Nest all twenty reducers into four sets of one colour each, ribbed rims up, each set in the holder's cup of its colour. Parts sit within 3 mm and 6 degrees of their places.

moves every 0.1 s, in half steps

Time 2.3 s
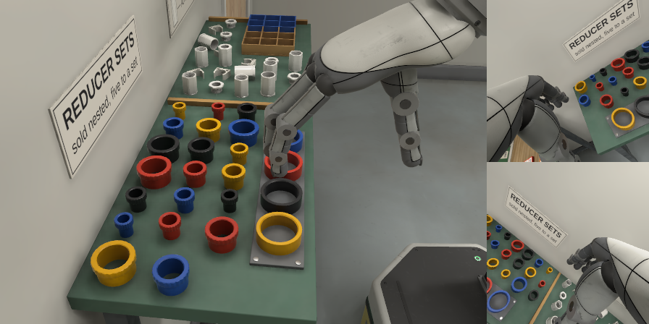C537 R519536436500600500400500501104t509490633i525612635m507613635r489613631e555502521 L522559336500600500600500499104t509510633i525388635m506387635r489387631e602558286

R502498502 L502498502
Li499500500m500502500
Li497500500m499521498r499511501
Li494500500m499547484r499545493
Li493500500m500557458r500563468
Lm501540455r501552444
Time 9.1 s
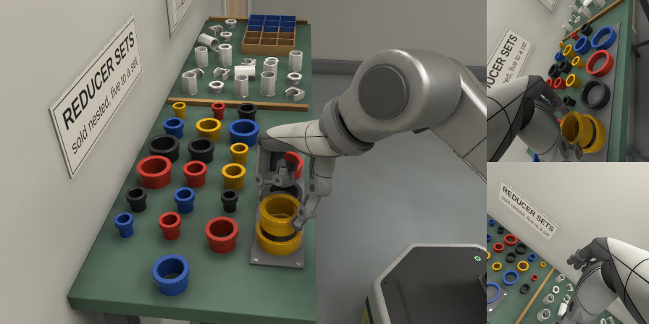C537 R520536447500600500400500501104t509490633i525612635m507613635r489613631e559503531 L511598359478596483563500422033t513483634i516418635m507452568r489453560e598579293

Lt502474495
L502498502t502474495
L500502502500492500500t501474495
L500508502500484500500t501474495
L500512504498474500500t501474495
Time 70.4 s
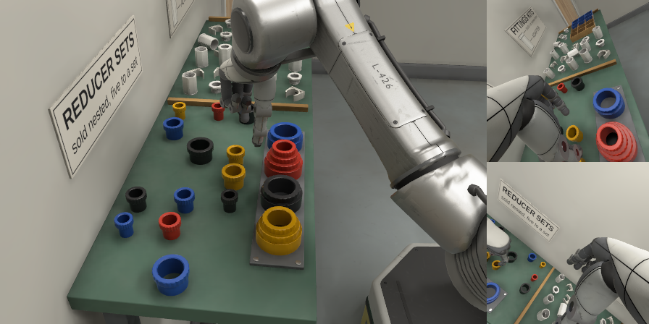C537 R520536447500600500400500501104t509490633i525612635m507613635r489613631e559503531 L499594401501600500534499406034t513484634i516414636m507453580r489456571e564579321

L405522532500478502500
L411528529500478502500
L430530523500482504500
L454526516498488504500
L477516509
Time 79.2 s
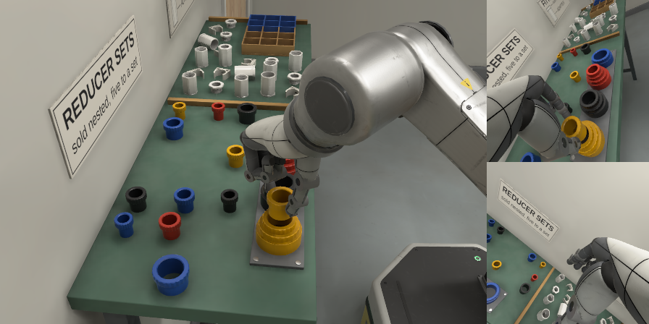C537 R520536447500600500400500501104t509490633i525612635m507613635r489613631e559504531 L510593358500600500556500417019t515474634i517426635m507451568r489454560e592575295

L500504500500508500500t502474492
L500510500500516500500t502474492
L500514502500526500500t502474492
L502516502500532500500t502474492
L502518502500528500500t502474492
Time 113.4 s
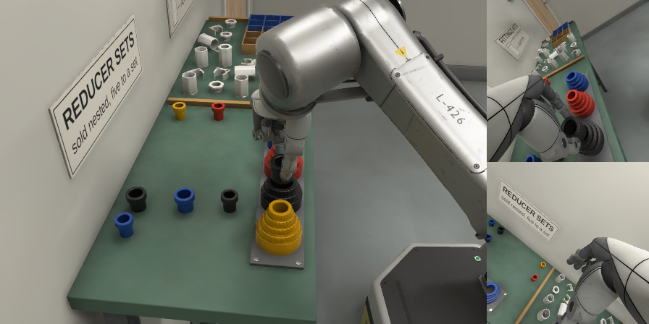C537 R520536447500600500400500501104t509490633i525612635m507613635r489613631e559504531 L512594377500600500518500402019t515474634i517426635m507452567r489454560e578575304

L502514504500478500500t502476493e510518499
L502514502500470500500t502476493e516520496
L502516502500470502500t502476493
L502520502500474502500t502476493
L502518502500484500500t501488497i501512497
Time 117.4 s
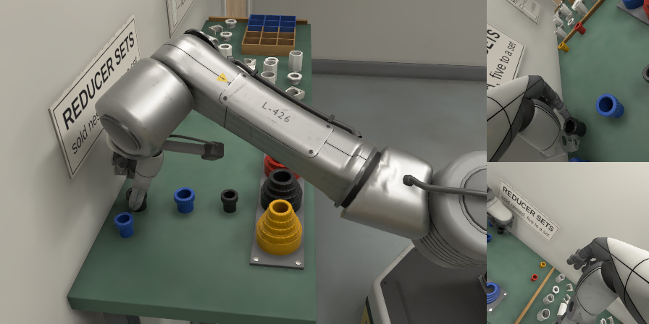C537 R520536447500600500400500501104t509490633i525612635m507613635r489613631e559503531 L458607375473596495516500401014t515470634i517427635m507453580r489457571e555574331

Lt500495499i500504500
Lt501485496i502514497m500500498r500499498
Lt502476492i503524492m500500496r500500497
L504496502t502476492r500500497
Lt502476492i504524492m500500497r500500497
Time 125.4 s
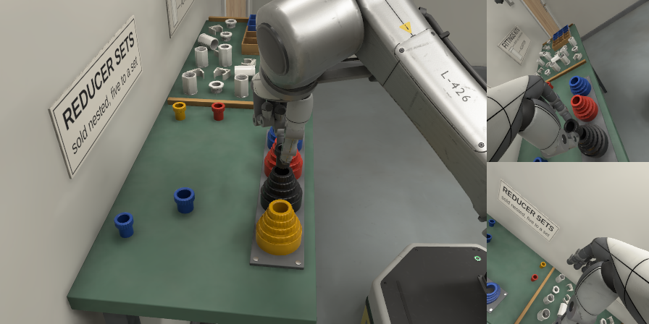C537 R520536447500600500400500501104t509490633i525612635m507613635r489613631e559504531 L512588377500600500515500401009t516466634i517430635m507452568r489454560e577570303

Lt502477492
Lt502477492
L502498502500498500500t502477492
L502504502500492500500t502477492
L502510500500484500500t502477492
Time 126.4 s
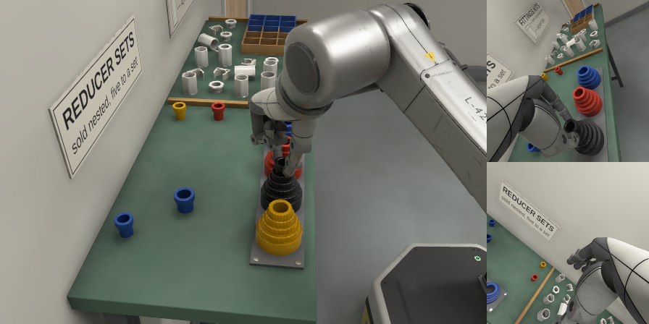C537 R520536447500600500400500501104t509490633i525612635m507613635r489613631e559504531 L512594377500600500541500409010t516467634i517430635m507452568r489454560e582574300

L502508504t500501500i501500500
Li501499500
L502498502i500499500
Lt500500499
Lt500502500i500498500
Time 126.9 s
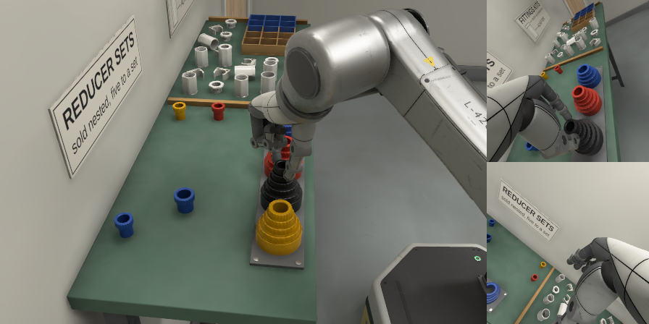C537 R520536447500600500400500501104t509490633i525612635m507613635r489613631e559504531 L512595377500600500541500409013t515469633i517428635m507452568r489454560e583574300

Lt500503500
L498496502t500502500
L486484502500502500500t499506500i499495500m500501505r500502505
L470476500500506500500m500501506r500501506
L445482499498512500500i499497500m500500506r500501506
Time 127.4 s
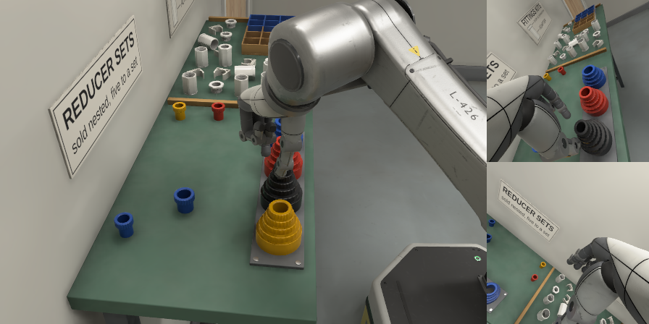C537 R520536447500600500400500501104t509490633i525612635m507613635r489613631e559504531 L507592376500600500539500408022t514475634i516422635m507453573r489455566e580573302

L425496497498518500500m499500507r500501506
L413510496500520500500m499500506
L411522497500520502500t500501500m500500502
L413528496500518502500m500500502r500500501
L419530496500518502500r500500501
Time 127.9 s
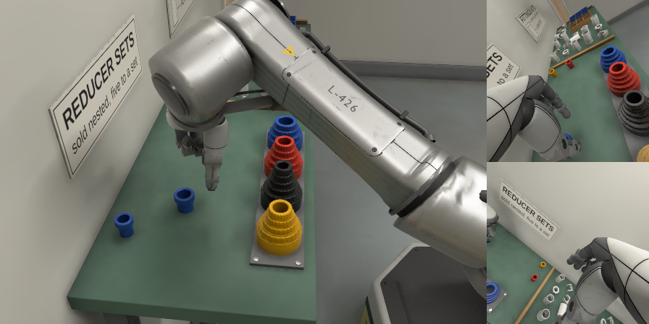C537 R520536447500600500400500501104t509490633i525612635m507613635r489613631e559503531 L484597375501600501521501402023t514476634i516422635m507453579r489457571e564571316

L439528497498514502500
L462522499498508502500
L484512498498504502500
hold
hold
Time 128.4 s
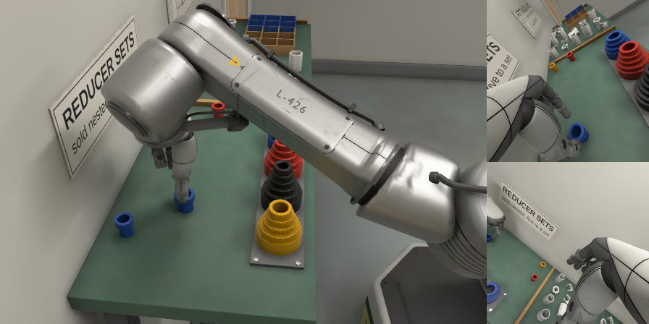C537 R520536447500600500400500501104t509490633i525612635m507613635r489613631e559503531 L476601375501600500515500401023t514476634i516422635m507453580r489457571e558570325

hold
L500510502
L500522502
L502524502t500498500i500502500
L502518502t500491499i501509499m500500498r500500498
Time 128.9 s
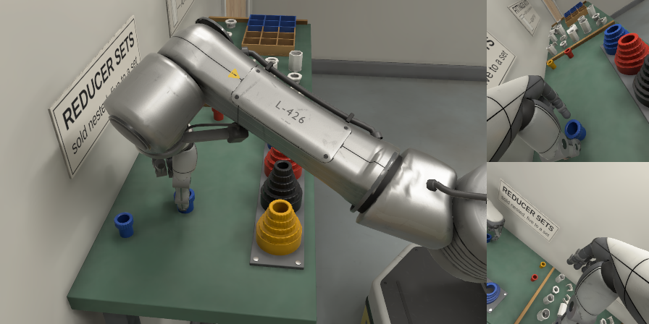C537 R520536447500600500400500501104t509490633i525612635m507613635r489613631e559503531 L476606375500600500515500401021t514475634i516423635m507453580r489457571e558572325

L502508502t500499500i500502500m500500501r499500500
L502502502t500498501i499503501m500500501r500500501
Lt500498500i500503500r500500501
Lt501486497i502514496m500500497r500500497
Lt502476493i503524492
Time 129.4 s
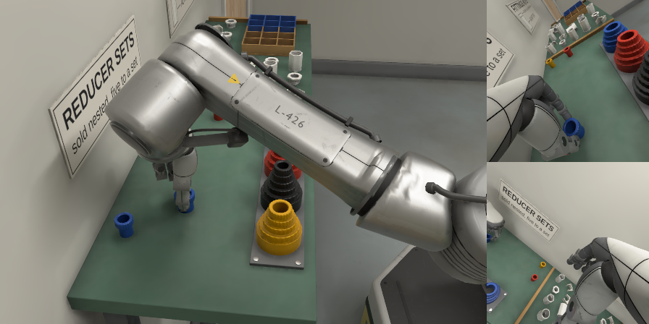C537 R520536447500600500400500501104t509490633i525612635m507613635r489613631e559503531 L476607375500600500515500401014t515471634i517428635m507453579r489457571e558573325

Lt502475492i503524492m500500496r500500497
Lt502475492m500500497r500500497
Lt502475492m500500497r500500497
L504494502t502476492m500500497r500500497
L504480502t502476492m500500497r500499497
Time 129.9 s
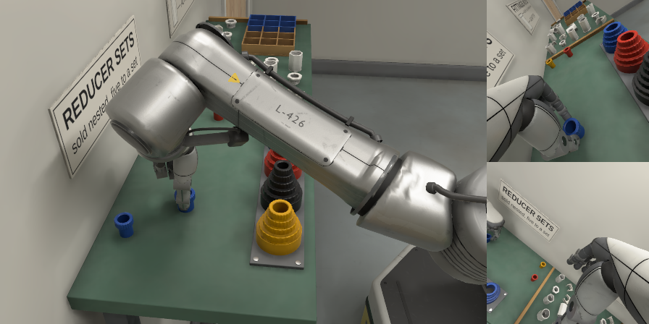C537 R520536447500600500400500501104t509490633i525612635m507613635r489613631e559503531 L476606375500600500515500401013t515470634i516429635m507453573r489456565e558573325

L507464505t502476492m500500497r500499497
L521456522t502476492m500500497r500499497
L539456540t502476492m500500497r500499498
L559460557t502476492m500499498r500499498
L571464570500500500500t502476492m500499498r500498499
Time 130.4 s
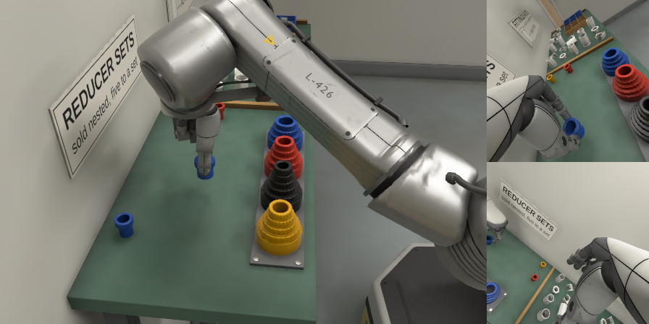C537 R520536447500600500400500501104t509490633i525612635m507613635r489613631e559503531 L485596384500600500515500401013t515470634i516429635m507452569r489454561e560571322

L578468577t502476492m500498499
L578472577t502476492m500499499
L578476577t501476492
L576480577t501476492
L576488577t501476492
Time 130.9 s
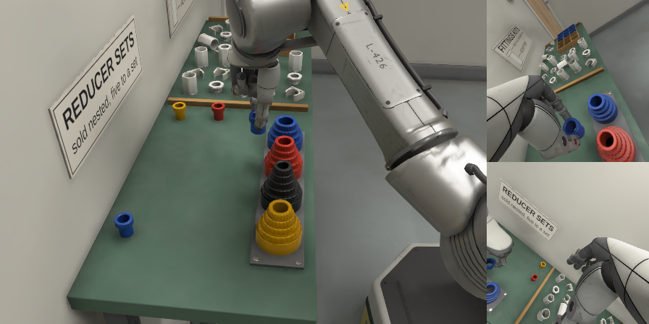C537 R520536447500600500400500501104t509490633i525612635m507613635r489613631e559503531 L506589404499600499516499401014t515470634i516429635m507451567r489453560e562574321

L571496574t501476492
L555502556t501476492
L537508536t501476492
L518506518t501476492
Lt501476492
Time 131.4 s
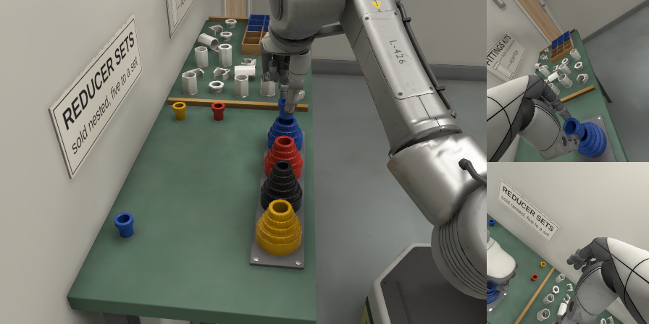C537 R520536447500600500400500501104t509490633i525612635m507613635r489613631e559504531 L516590415500600500515500401014t515470634i516429635m507451567r489453560e561577324

Lt501476492
Lt501476492
Lt501476492
L502504500500492500500t501476492
L502512500500484500500t501476492i504523492
L502516500500474502500t501476492
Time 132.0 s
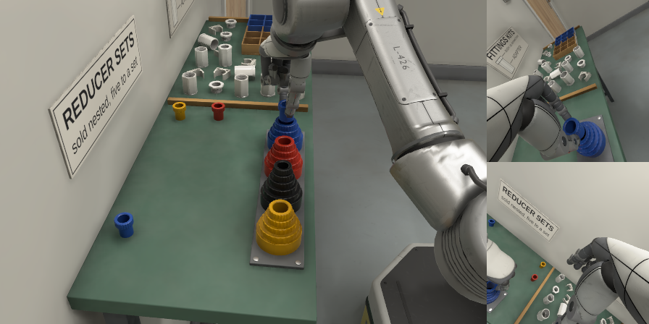C537 R520536447500600500400500501104t509490633i525612635m507613635r489613631e559503531 L516592415500600500523500403014t515470634i516429635m507451567r489453560e561578323

L502516502500468502500t501476492
L502518502500470500500t501476492
L502520500500478500500t501482495i503518495
L502516500t500494499i501506499
L502508500498496500500t500501500i499500500
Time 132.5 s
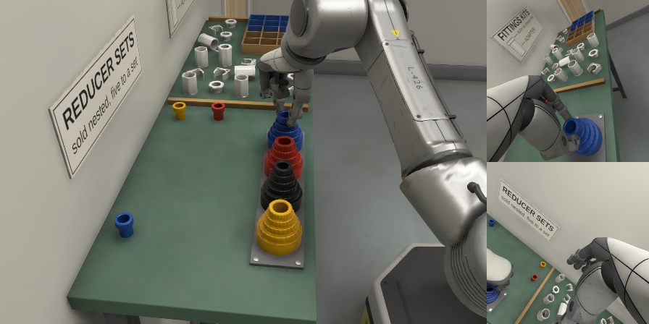C537 R520536447500600500400500501104t509490633i525612635m507613635r489613631e559504531 L516597415500600500542500409015t515471634i516428635m507451567r489453560e564582322

Li500500499
L502498502i500499500
Lt500500499
Lt500502500i500497500
Lt499504500i500497500
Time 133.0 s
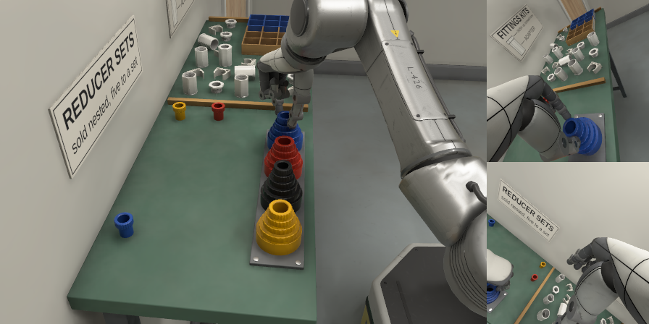C537 R520536447500600500400500501104t509490633i525612635m507613635r489613631e559504531 L516597415500600499542499409019t515473633i516425635m507451567r489453560e564582322

L502494502m500500501
L502482502m500501505r500502505
L500472502m500502513r500503511
L491468507500502502500t500495500i501505500m500501510r500503509
L474474515499504506500t500499500i500501500m500500506r500501505
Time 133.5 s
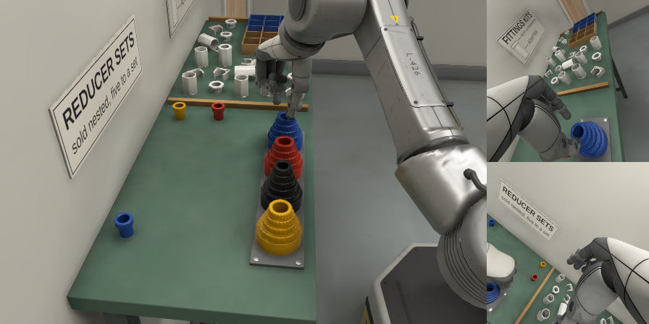C537 R520536447500600500400500501104t509490633i525612635m507613635r489613631e559503531 L515593415500600499542500409020t514475634i516424635m507453578r489456570e562579323

L445488529497506510500t500497500i500504499
L423500544495508513500t500501500i500499500
L407506550496510515500
L404508552494512517500
L404508552494512519500
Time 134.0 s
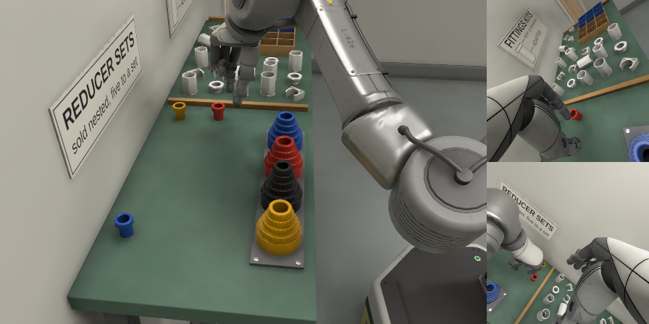C537 R520536447500600500400500501104t509490633i525612635m507613635r489613631e559503531 L491593428488599495533500406019t515474634i517425635m507453580r489457571e552575338

L404510552494512519500
L403520550496510519500
L411530547496510517500
L434534534496508515500
L458530521497504510500
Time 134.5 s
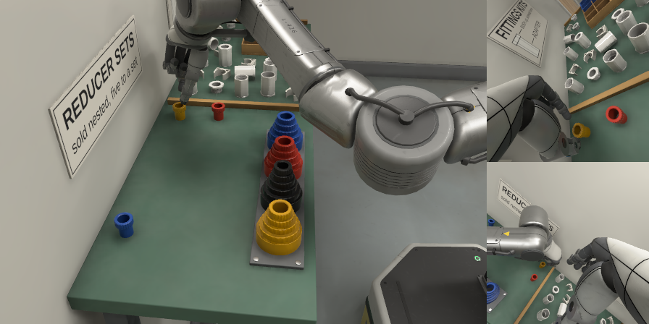C537 R520536447500600500400500501104t509490633i525612635m507613635r489613631e559503531 L468600439475597493524499403019t515474634i517425635m507453580r489457571e545572357

L483518508
L498506502500500504500
hold
hold
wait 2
L502498498
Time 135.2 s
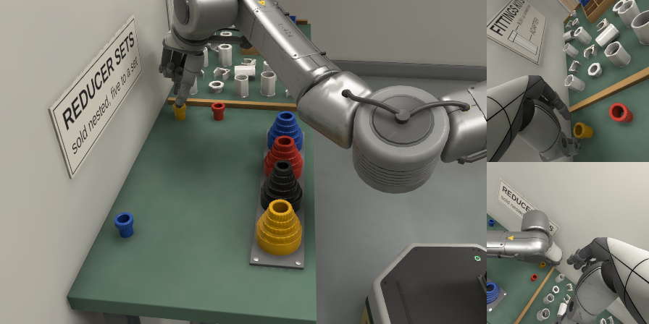C537 R520536447500600500400500501104t509490633i525612635m507613635r489613631e559503531 L467601440473596493524500403019t515474634i517425635m507453580r489457571e545573359

hold
L502498498
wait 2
L502500500
L502510500
L502520500i499501500
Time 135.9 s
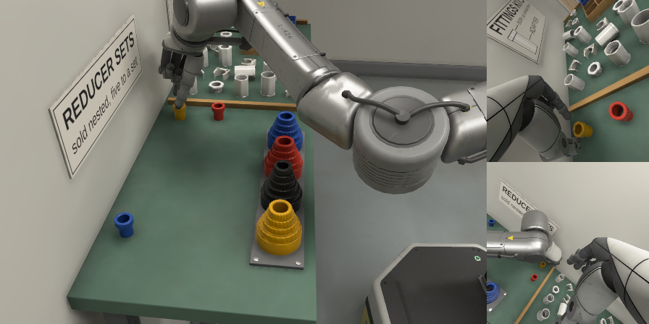C537 R520536447500600500400500501104t509490633i525612635m507613635r489613631e559503531 L467602440473596493524500403019t515474634i517425635m507453580r489457571e545573359

L504522500t500498500i500502500
L504518500t501492499i501508498m500500498r500500498
L502510500t500499501i500502500m500500501r500500501
L502504500t500498501i499503501r500500501
Lt500497500i500502500m499500501r500500501
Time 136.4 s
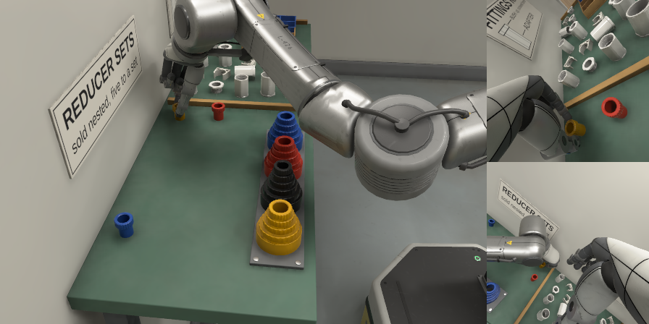C537 R520536447500600500400500501104t509490633i525612635m507613635r489613631e559503531 L466607440473596493524500403014t515471634i517429635m507453579r489457571e546576359

Lt501484496i502515496m500500497r500500497
Lt503474491i504524491
Lt503475491i504524491m500500496r500500497
Lt502476492m500500497r500500497
Lt502477492m500500497r500500497
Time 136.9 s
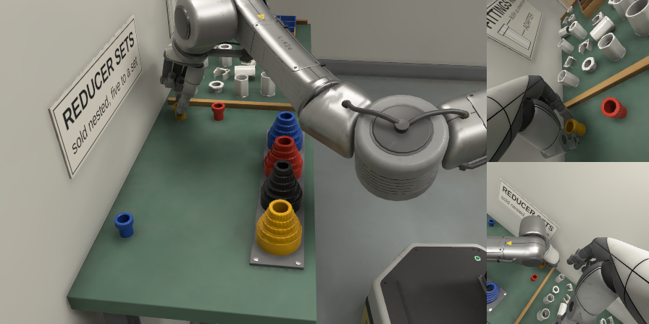C537 R520536447500600500400500501104t509490633i525612635m507613635r489613631e559503531 L467607440473596493524500403009t516467634i518431635m507453576r489457567e546576359

L502492500t502477492m500500497r500500497
L504462500t502476492m500500497r500499497
L505432493t502476492m500500497r500499497
L515424476t502476492m500500497r500499497
L528436452t503476492m500500497
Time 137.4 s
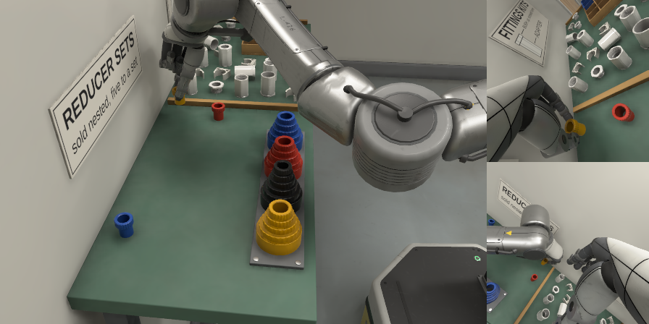C537 R520536447500600500400500501104t509490633i525612635m507613635r489613631e559503531 L467598439473596493524500403009t516467634i518431635m507453571r489456563e545570357

L541450426t503476492m500499497r500499498
L551460409t503477492r500498499e526492412
L555472403t503477492m500499499e535494405
L555478403t503477492e541498408
L555484403t503476492
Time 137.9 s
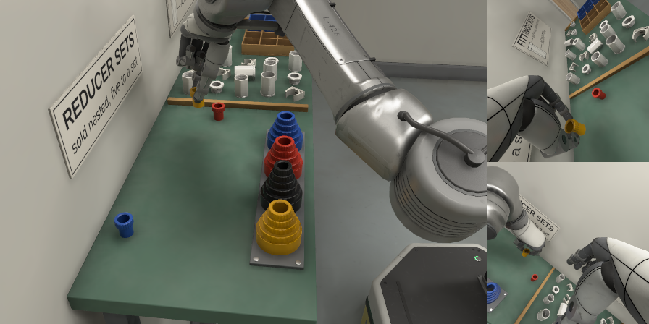C537 R520536447500600500400500501104t509490633i525612635m507613635r489613631e559503531 L479587418472596493524500403010t516467634i518431635m507452568r489453560e552569334

L555490403t503476492
L555496403t503477492
L555498403t503476492
L557500402t503476492
L555502403t503476492
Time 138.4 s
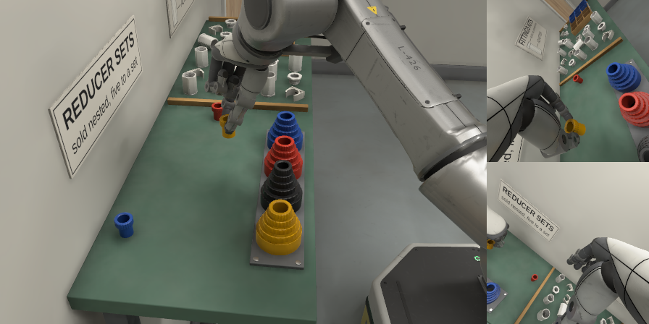C537 R520536447500600500400500501104t509490633i525612635m507613635r489613631e559503531 L492585392472596493524500403010t516467634i518431635m507452568r489453561e569569311

L555504403t503476492
L555506405t503476492
L555508407
L552508411
L538508433
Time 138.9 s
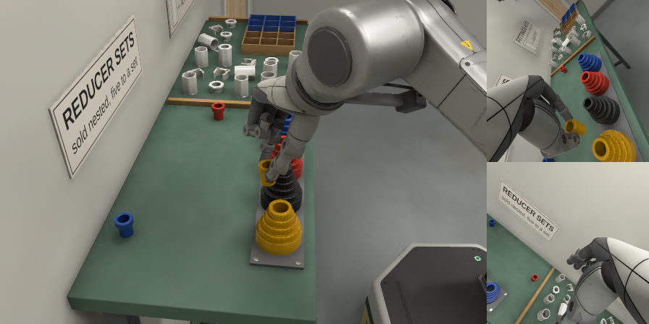C537 R520536447500600500400500501104t509490633i525612635m507613635r489613631e559503531 L508587364472596493524500403010t516467634i518431635m507452568r489453561e591565293

L525508457
L512506480
L505502495
hold
hold
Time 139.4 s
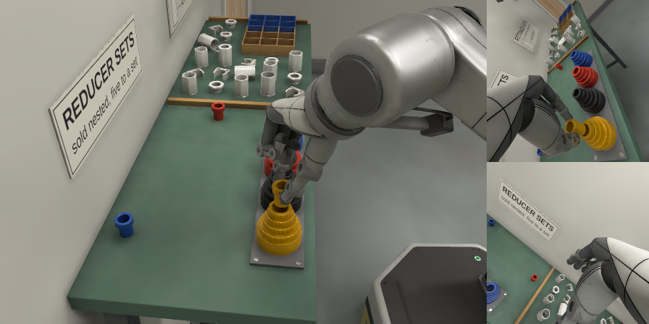C537 R520536447500600500400500501104t509490633i525612635m507613635r489613631e559504531 L511588358473596493524500403010t516467634i518431635m507452568r489453561e597564289

hold
hold
hold
L502498504
hold
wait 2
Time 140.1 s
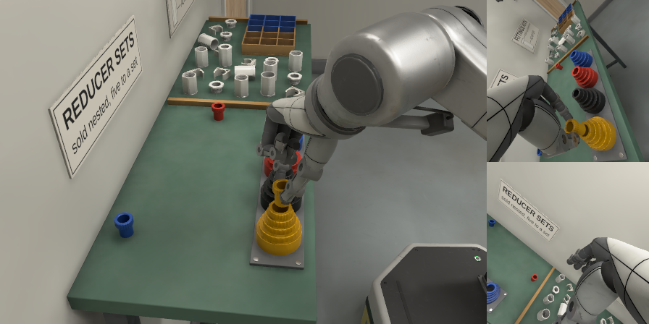C537 R520536447500600500400500501104t509490633i525612635m507613635r489613631e559503531 L511588358473596493524500403010t516467634i518431635m507452568r489453561e597564289

L500504502500508500500
L500510502500516500500
L500514502500526500500
L502516502500532500500
L502518502500530500500
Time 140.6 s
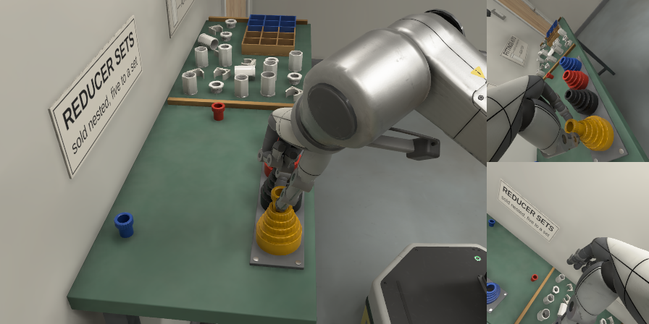C537 R520536447500600500400500501104t509490633i525612635m507613635r489613631e559503531 L510592358472596499504500400010t516467634i518431635m507452568r489453561e595566291

L502518500500522500500t504482494i502518494
L502514502t501494498i500506498
L502506502t500501500i500499500
L502500502
Li501500500
